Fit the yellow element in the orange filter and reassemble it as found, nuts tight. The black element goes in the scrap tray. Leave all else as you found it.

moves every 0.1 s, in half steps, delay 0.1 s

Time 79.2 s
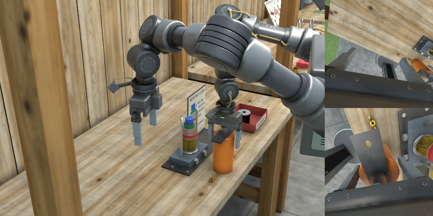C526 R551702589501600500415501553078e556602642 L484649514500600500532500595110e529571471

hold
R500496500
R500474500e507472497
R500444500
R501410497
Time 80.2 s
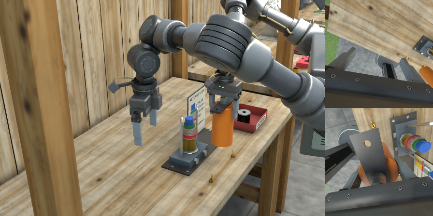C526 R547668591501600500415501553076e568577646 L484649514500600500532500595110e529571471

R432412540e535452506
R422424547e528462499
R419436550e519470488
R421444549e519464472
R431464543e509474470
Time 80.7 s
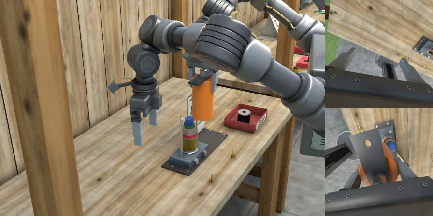C526 R528650603501600500416501554076e574568644 L484649514500600500532500595110e529571471

R448488531e496496480
R472518516e487514495
R490534507e486520504
R500526500e492514506
R503506501500502500500e497504503
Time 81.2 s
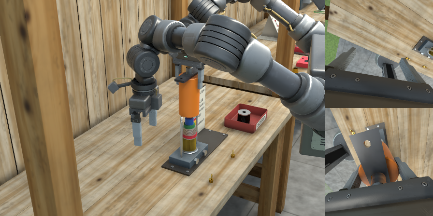C526 R520654608500600500416500554076e572570642 L484649514500600500532500595110e529571471

Re500498500
hold
hold
R502496499
R502500499
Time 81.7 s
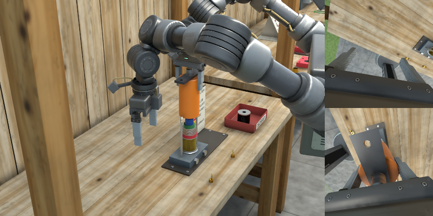C526 R520654608500600500416500554076e572570643 L484649514500600500532500595110e529571471

R502520499500498500500
R502544499
R502564499
R502574499
R501580502
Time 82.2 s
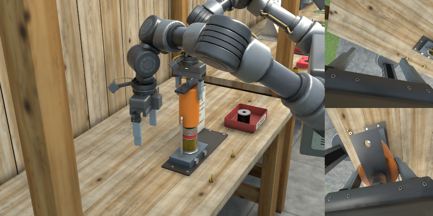C526 R520667608500600500416500554076e567578645 L484649514500600500532500595110e529571471

R502582499
R502570499e480542504
R504556498e485534500
R504538498e489524500
R502524499e492518501
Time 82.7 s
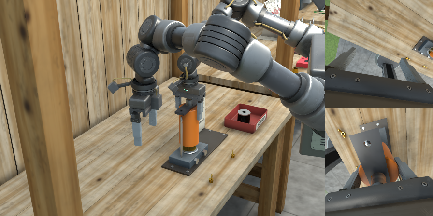C526 R520685608500600500416500554076e562589646 L484649514500600500532500595110e529571471

R502520499e494514501
R503522501e494516501
R502522499e493516499
R502520499e496512500
R500510500e497508499
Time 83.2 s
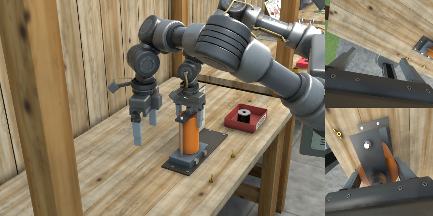C526 R520692608500600500416500554076e560594646 L484649514500600500532500595110e529571471

Re500500500
hold
hold
hold
R502504499500500500522
hold
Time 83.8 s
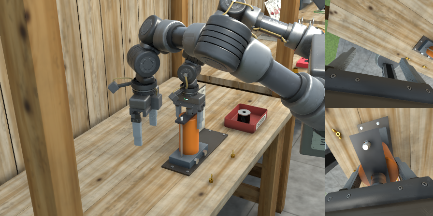C526 R520692608500600500416500554076e560594646 L484649514500600500532500595110e529571471

hold
hold
hold
hold
R500482500
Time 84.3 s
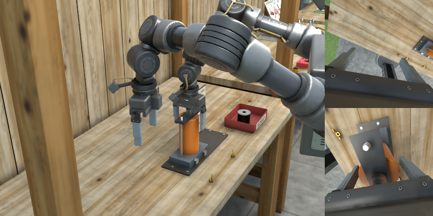C526 R520693608500600500416500554098e560594646 L484649514500600500532500595110e529571471

R500454500
R500422500
R503398501
R511400500500510500460
R526424500500528500460
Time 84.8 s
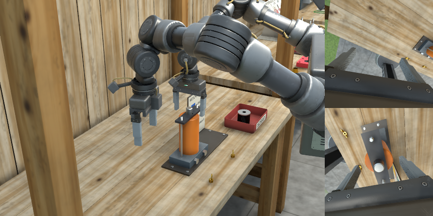C526 R521673608500600500417500556097e566582646 L484649514500600500532500595110e529571471

R549466503500540500460
R574510505499542498471e518498542
R594540505499544498500
R608554503500548500500
R612564502500552500500
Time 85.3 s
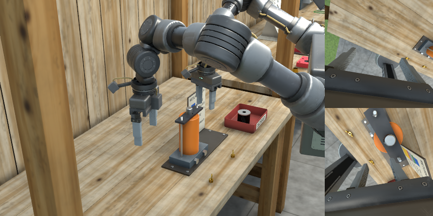C526 R541676608500600500445500583054e570582657 L484649514500600500532500595110e529571471

R604574503499556498500
R590590502499558498500e480558515
R571604502499560498500e470574500
R546614502499558498500e465592494
R524622500500556500500
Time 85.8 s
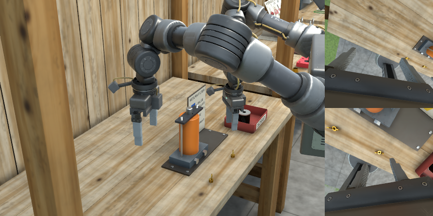C526 R562701609500600500493500600054e565600661 L484649514500600500532500595110e529571471

R509612500500546500500
R504588500500530500500
R503552501500516500500
R500522500
R500504500
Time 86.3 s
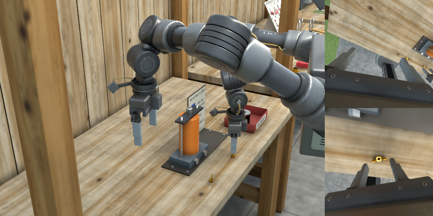C526 R564720609501600500518500598054e560618660 L484649514500600500532500595110e529571471

hold
hold
R498518501
R498534501
R500538500
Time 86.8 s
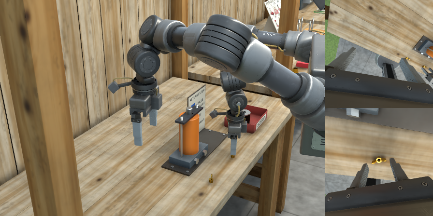C526 R564724609500600500518500598054e560622660 L484649514500600500532500595110e529571471

R500528500501500502475
R500514500
hold
hold
hold
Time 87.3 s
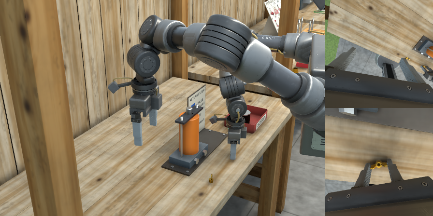C526 R564727609500600500518500598039e560625660 L484649514500600500532500595110e529571471

hold
R500496500
R500472500500508500500e498472496
R500444500500520500500e502444499 Le500500500
R494412501500538500500
R488392503499556498500
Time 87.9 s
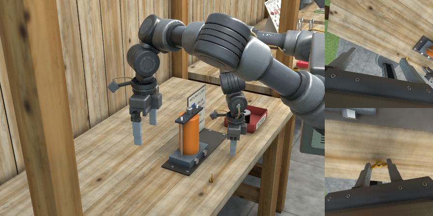C526 R563720609499600500528500596039e561615660 L484649514500600500532500595110e529571471

R477380508499564498500
R466384512499566498500
R451388517500568500500e540406513
R439394520500568500500
R429402522500564500500
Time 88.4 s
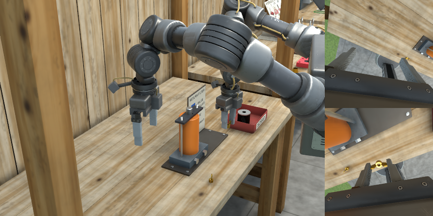C526 R554690612500600500577500564039e570590664 L484649514500600500532500595110e529571471

R423406524500562500500
R422410525500562500500
R423416524500562500500e513456479
R431432521500558500500e510454467
R446458517500552500500e504466468
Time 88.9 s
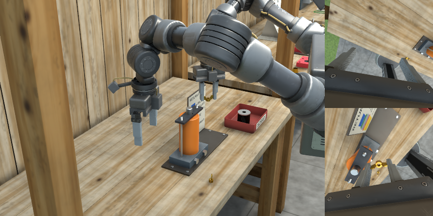C526 R535666618500600500599500512039e575578661 L484649514500600500532500595110e529571471

R467498510501540502500e493496483
R485528505501528502500
R497530503500514500500
hold
hold
